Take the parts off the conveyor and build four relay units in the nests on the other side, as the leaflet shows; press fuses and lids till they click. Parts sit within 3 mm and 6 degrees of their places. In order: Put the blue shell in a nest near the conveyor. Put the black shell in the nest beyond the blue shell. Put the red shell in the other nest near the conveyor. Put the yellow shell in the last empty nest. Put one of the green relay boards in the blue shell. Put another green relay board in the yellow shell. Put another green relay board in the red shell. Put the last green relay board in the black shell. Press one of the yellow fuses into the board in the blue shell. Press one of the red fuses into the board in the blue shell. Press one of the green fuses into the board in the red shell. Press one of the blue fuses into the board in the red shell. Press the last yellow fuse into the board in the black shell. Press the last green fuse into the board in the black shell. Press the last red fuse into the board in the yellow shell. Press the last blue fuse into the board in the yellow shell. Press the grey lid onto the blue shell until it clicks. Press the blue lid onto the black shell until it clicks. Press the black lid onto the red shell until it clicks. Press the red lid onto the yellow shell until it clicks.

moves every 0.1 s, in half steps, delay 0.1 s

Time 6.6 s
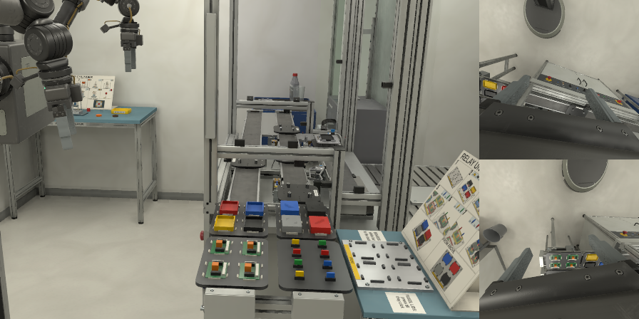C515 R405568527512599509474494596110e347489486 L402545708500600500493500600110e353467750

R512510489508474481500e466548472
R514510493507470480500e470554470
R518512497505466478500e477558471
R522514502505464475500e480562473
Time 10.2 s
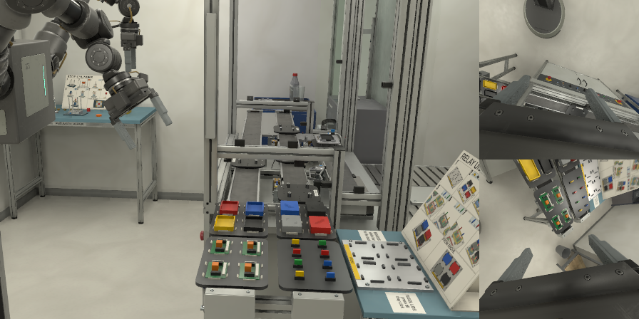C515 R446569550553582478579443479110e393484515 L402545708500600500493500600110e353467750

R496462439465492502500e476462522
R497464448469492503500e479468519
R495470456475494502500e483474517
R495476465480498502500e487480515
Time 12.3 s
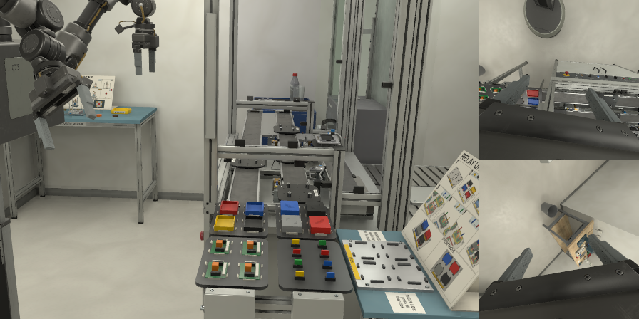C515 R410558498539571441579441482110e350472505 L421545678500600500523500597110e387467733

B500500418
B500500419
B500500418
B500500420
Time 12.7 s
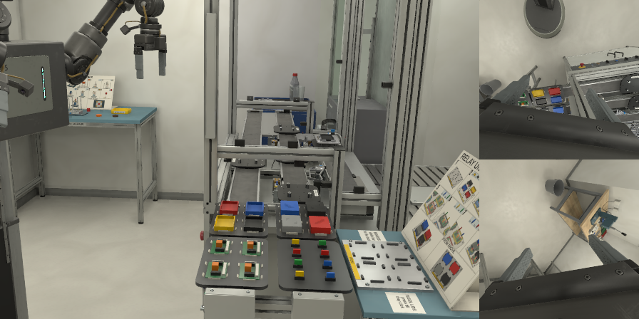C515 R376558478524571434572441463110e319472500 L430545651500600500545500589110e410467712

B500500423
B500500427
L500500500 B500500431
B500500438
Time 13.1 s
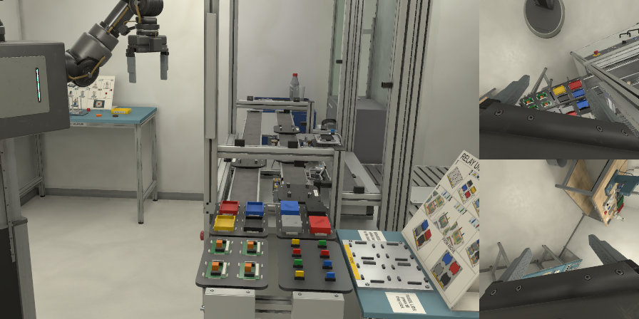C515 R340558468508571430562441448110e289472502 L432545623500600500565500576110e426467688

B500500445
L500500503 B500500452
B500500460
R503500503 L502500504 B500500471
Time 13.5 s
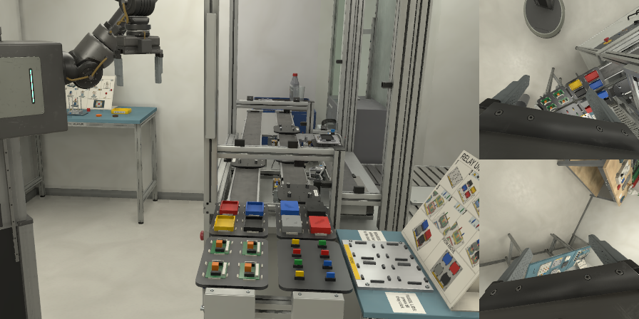C515 R312558466496571430552441438110e268472508 L429545603500600500577500564110e435467667

R504500501 B500500480
B500500490
R504498501 L503500503 B502500497
B508500500
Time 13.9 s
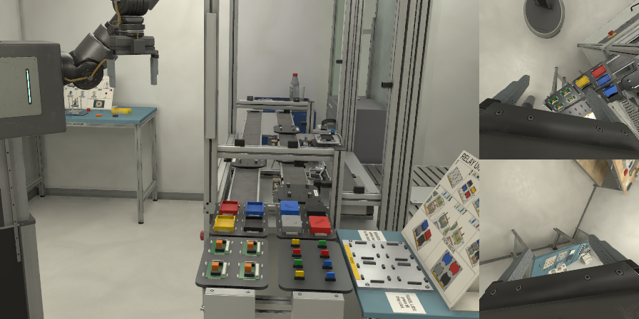C515 R301558466492571430548441435110e260472511 L427545596500600500581500559110e437467660

L502500501 B517500501
R502502494502500501500 B526500501
B534500500
R506506489 B542500500
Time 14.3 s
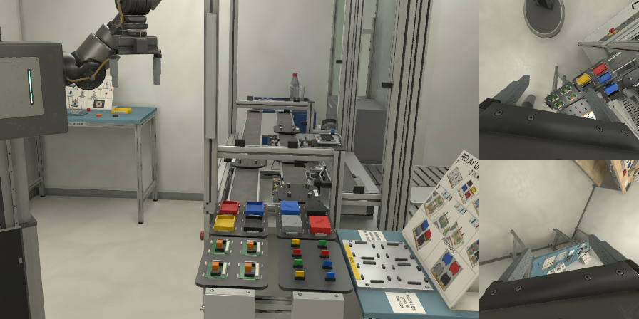C515 R305557462492571430548441435110e265472505 L431544592500600499581500559110e441467655

B549500500
B555500500
B560500499
B564500499
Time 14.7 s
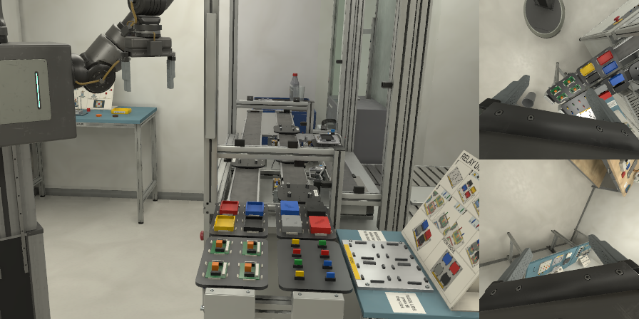C515 R317558445491571430548442435110e276472489 L443545574500600500581500559110e453467638

B568499499
B570500499
B572500501
B571500501
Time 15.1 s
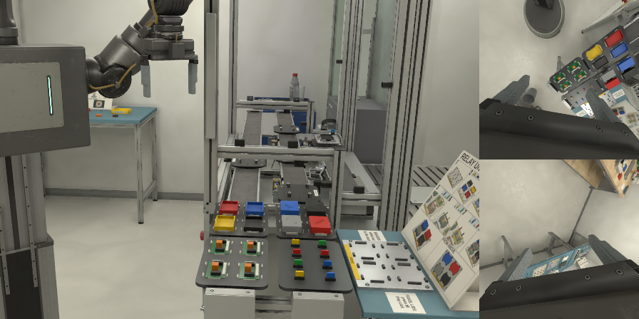C515 R334557422491571430548441434110e293472466 L460545551500600500581500559110e470467614

B570500499
B569500499
B564500499
B561500499
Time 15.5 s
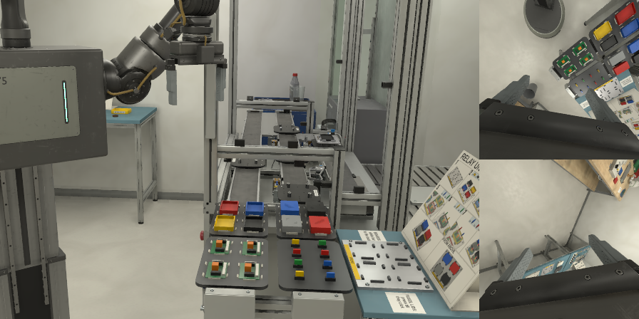C515 R352558397491571430548442434110e310472442 L478545526500600500581500559110e487467590

B555500500
B550500500
B542500500
B535500499
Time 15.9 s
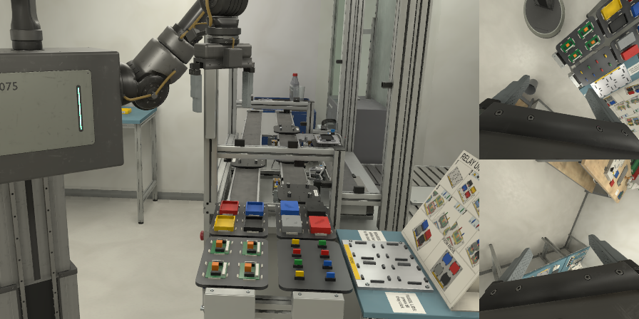C515 R366558377491571430548442434110e325472422 L492545506500600500581500558110e502467570

B526500500
B518500500
B509500500
L495498506 B502500501
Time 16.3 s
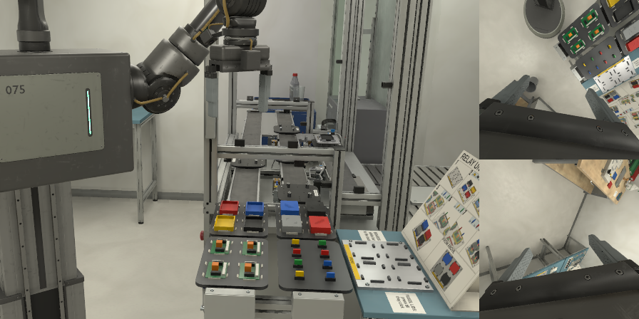C515 R373558367491571430548442434110e332472412 L499545496500600500581500558110e509467560

B500500505
B500500511
B501500518
B501500524
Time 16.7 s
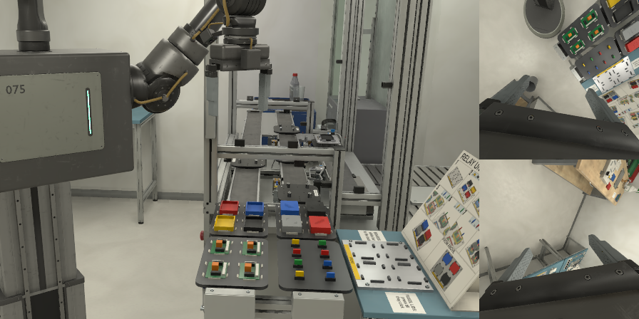C515 R375557367492571430549441435110e334472411 L499545498500600500580500560110e509467561

B502500529
R503500500 B503500534
L499500504 B503500539
R500498503 B503500544
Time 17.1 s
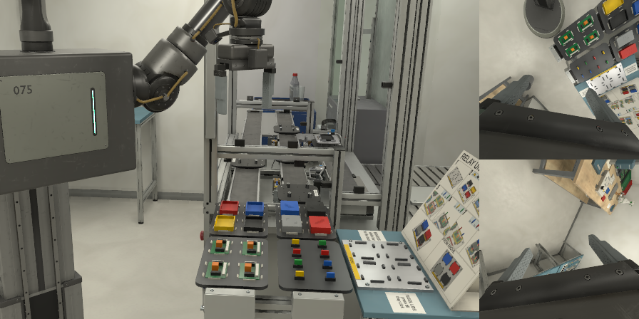C515 R390558366498571430554442439110e344472406 L503545506500600500575500566110e506467571

B503500549
B503500554
R503500500 B504500559
L502500501 B505500563
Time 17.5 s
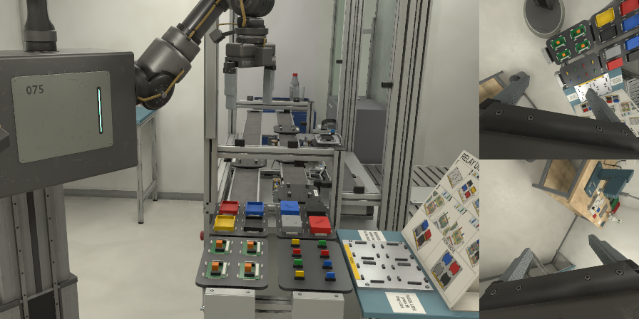C515 R414558367508571430562442448110e363472401 L505545523500600500565500576110e500467587

B505500566
R502500501 B505500570
B505500574
B505500576
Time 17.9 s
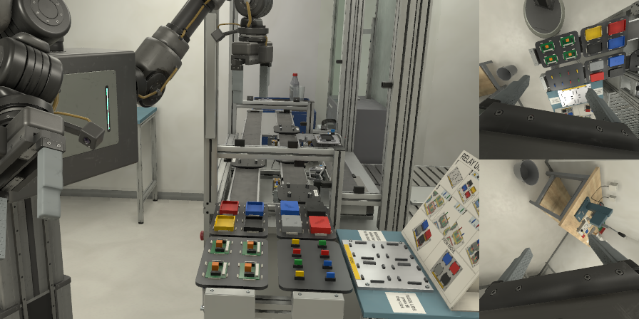C515 R447558374522571433571442461110e391472398 L506545545500600500548500587110e487467607

B505500579
L499498502 B506500582
B506500584
B506500586
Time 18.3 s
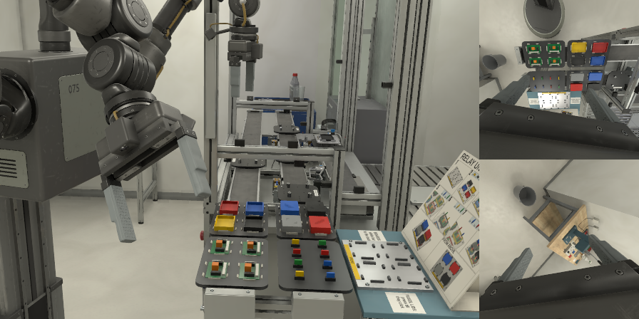C515 R482558391536571440578442478110e423472401 L500545571500600500527500596110e468467627

R500498503 B506500586
B506500588
B506500587
L497500500 B506500588
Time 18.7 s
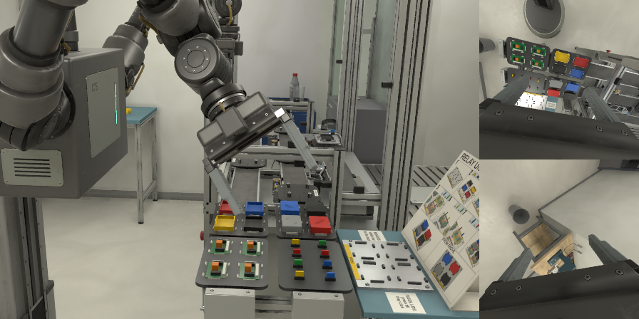C515 R516558419550571451581442499110e456472413 L488545597500600500502500600110e442467643

B506500588
B506500587
B506500586
B506500584
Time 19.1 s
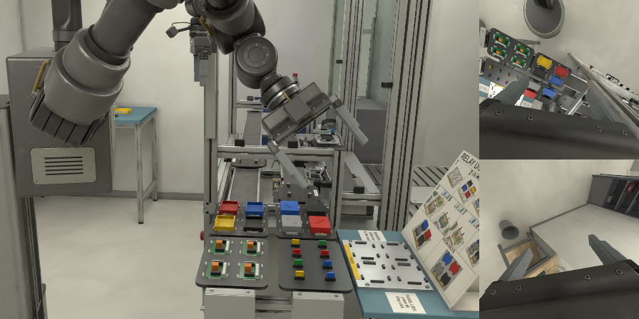C515 R542558455561571466579442520110e485472433 L468545619500600500476500597110e413467652

B506500583
B506500580
R498500499 B506500577
B506500575
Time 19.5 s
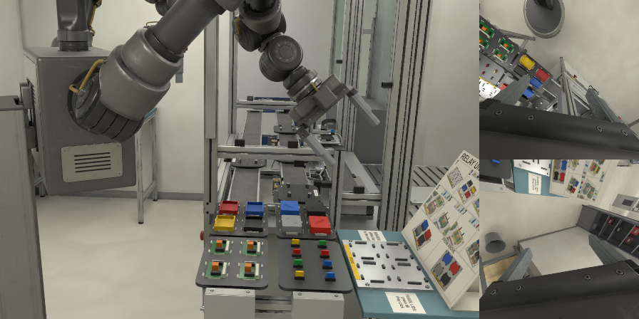C515 R557558493568571482572442538110e507472459 L446545635500600500453500588110e384467653

B505500571
B505500567
B505500564
B504500560
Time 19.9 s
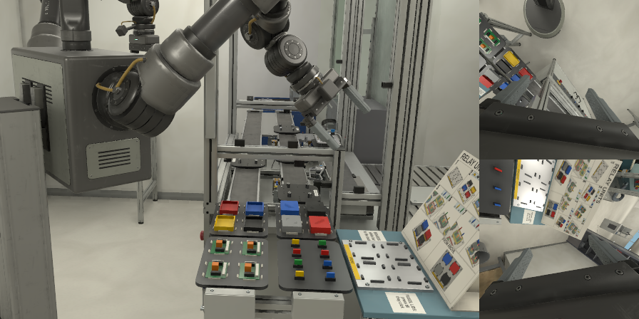C515 R562558529570571496562442553110e521472484 L424545644500600500435500576110e359467649

B504500554
R500500497 B504500549
B504500544
L503500500 B503500539
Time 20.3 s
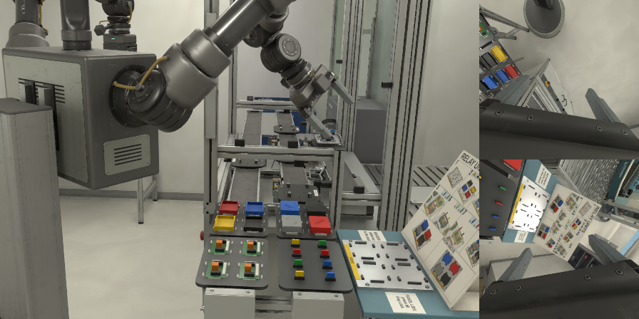C515 R560558559570571509551442563110e528472510 L403545648500600500423500563110e337467640

B502500533
R500500497 L501500498 B502500528
B502500522
B501500517
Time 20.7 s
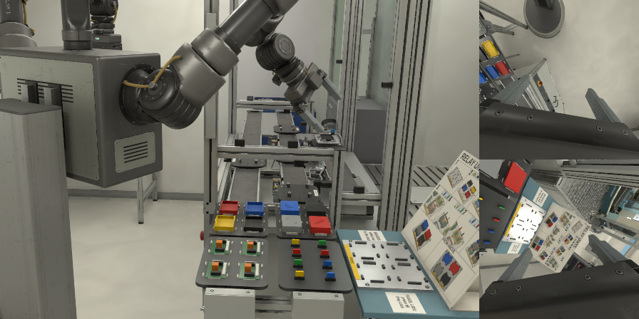C515 R558558574569571515546442567110e530472520 L393545648500600500417500556110e330467636

R503500497 L503498500 B501500511
B501500505
hold
L501500498
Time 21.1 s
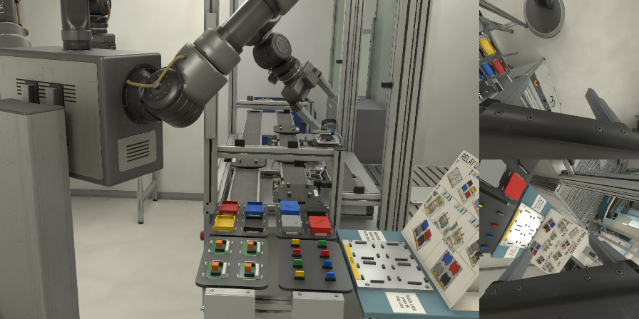C515 R556558580568571518543442569110e531472525 L389545648500600500415500553110e327467633

hold
hold
R495506506507508504500
R490516512516518508496
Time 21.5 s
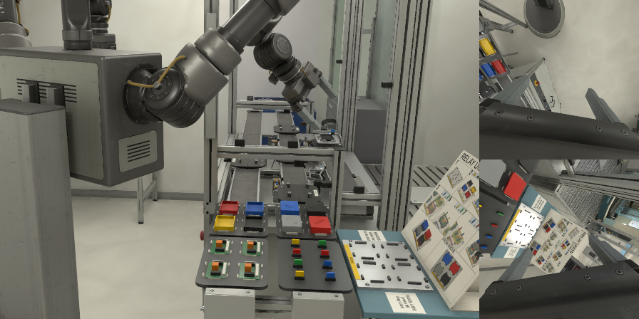C515 R557558579568571518543442569110e531472525 L390545648500600500415500553110e327467633

R482534522530536517500
R476548532542552524493
R470560540550568531500
R464566543554576535496e504528558
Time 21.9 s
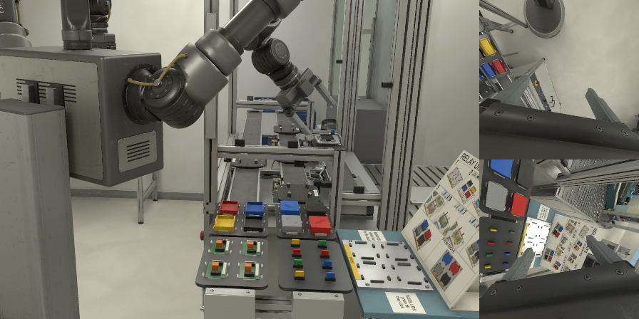C515 R553564584564575516564436542102e531474531 L390545648500600500415500553110e327467633

R462568546556582533500
R462566546551584532496
R461566543548586532500
R460568545547588531497e523562548
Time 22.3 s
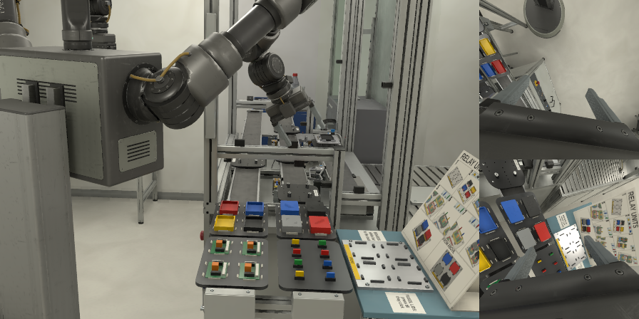C515 R545579593553584513583452473094e532482545 L390545648500600500415500553110e327467633

R463568545543590530500e524568546
R464568543540592530496e515562544
R463568545537596531500e510558545
R462568546534596528496e505560544
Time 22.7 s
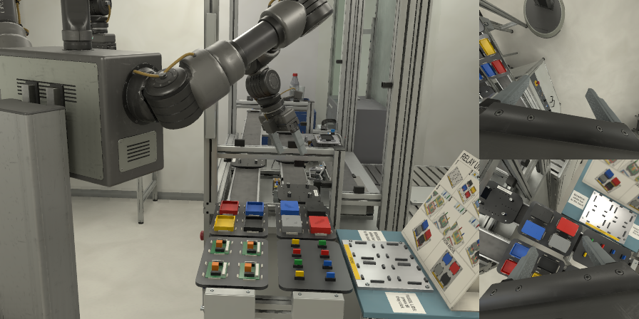C515 R537593603540591510551487415087e536495555 L390545648500600500415500553110e327467633

R459566546530598527500e503562544
R460566545525598526496e502566541
R463566545522598526500e499566538
R463568545519600524496
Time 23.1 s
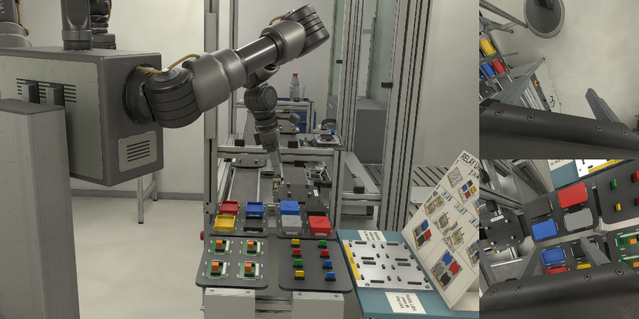C515 R527610614524597506472513405079e537512567 L390545648500600500415500553110e327467633

R461566543515602523500
R461566543512604523497
R466560542509600520500
R467556537505594519500e484562528
